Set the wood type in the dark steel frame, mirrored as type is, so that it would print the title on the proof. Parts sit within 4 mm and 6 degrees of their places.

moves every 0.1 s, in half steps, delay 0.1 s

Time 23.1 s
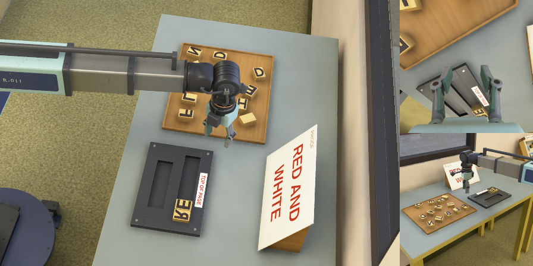C552 R529843522500600500579500439054e505786524

R558500627500532500500
R556500626500532500500
R556500626500532500500
R558500624503532499500
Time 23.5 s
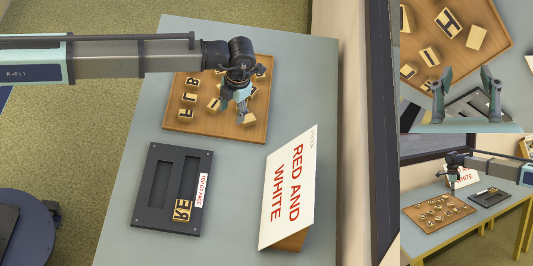C552 R538843542500600499568500427054e513786539

R558502624503532499500
R556502626503534499500
R556504626500534500500
R556506623500532500500
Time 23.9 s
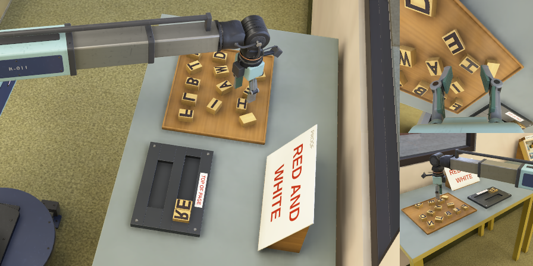C552 R549844566500600500550500413054e526786562

R552510614500532500500
R547512604500532500500
R537512581501530498500
R526510558501524498500
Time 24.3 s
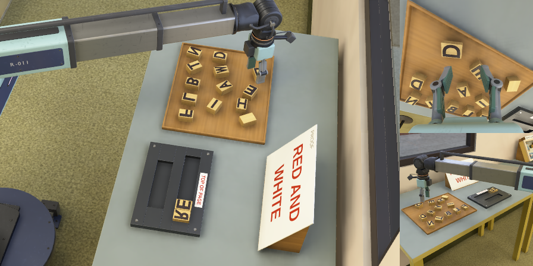C552 R558845585500600499533500405054e535788579

R513508532
hold
R502502504502502501500
hold
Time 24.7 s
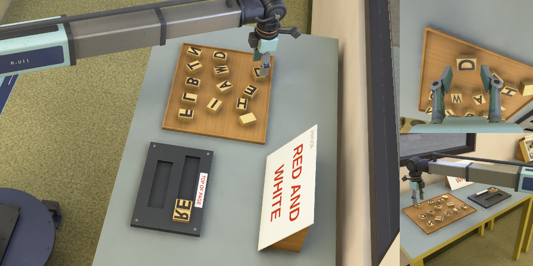C552 R560846591500600500525500403054e537789583

hold
hold
R501514498500502500500
R501528498
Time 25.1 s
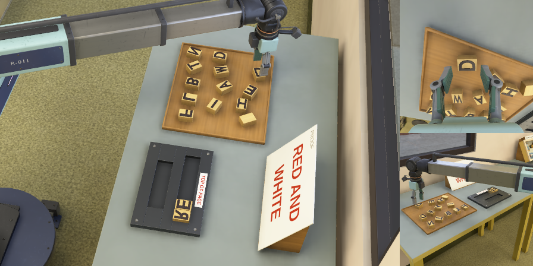C552 R560846591500600500524500403054e537789582

R501536498
R501532498500502500500
R501522498
R500514500
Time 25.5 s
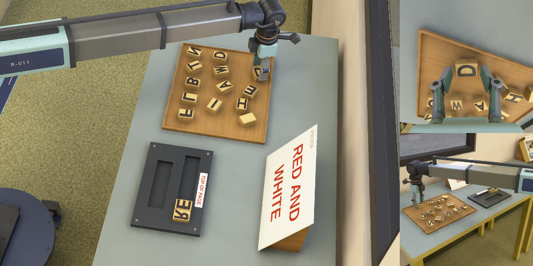C552 R561852590500600500523500403054e537793582

R500508500
hold
R500502500498500499472
R500500500
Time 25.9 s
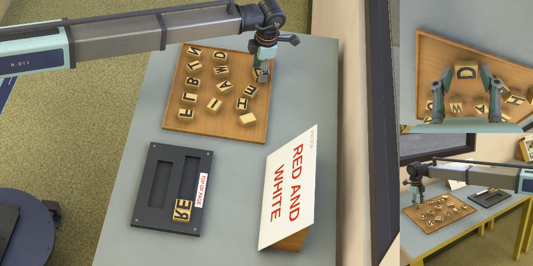C552 R561853590500600500523500403054e537795582

hold
hold
R500498500
R500484500
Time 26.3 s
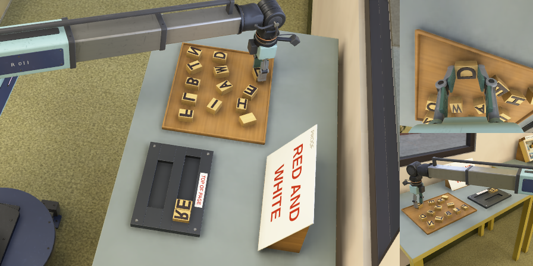C552 R561853590500600500523500403041e537795583

R499466497
R496450488502494501500
R486442473502488501500
R473450444500480500500
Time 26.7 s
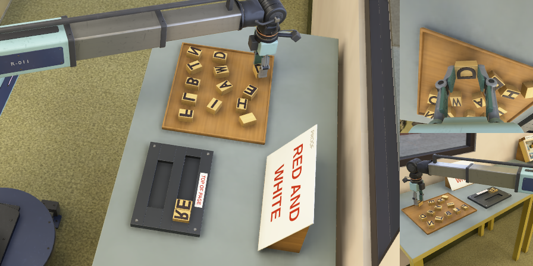C552 R560847589500600500524500403041e537791582

R460462417500472500500
R451478397500468500500
R445490387500468500500
R444498384500468500500
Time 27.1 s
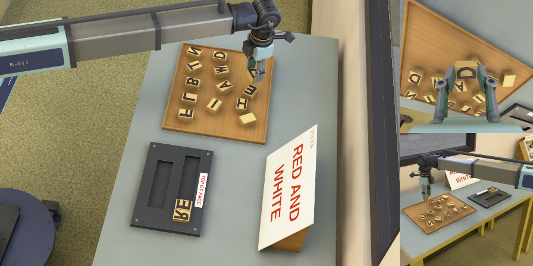C552 R554841575500600500539500408041e531785571

R444500381500466500500
R443500383499466502500
R443500383497466501500
R443500383498468499500
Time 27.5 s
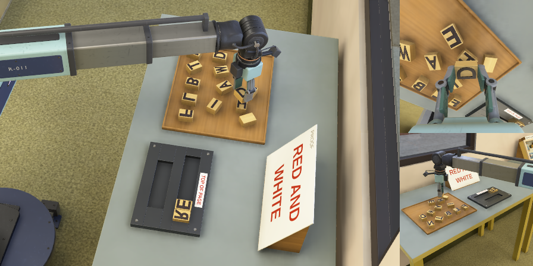C552 R544841555500600501557501418041e521784552

R444500381500468500500
R444500381500468500500
R445500382499466502500
R444500384498466499500
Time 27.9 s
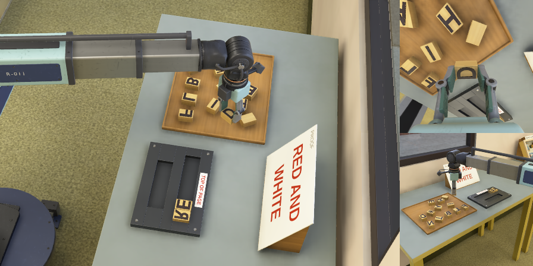C552 R534841535500600501572500430041e510784535

R443500383498466499500
R443500383500468500500
R443500383499468502500
R444502384499468502500
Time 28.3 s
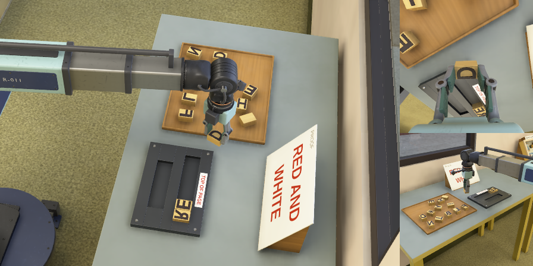C552 R524841515500600501584500446041e500784517

R444504384498466499500
R444506381500466500500
R444510384500466500500
R447514390499468502500
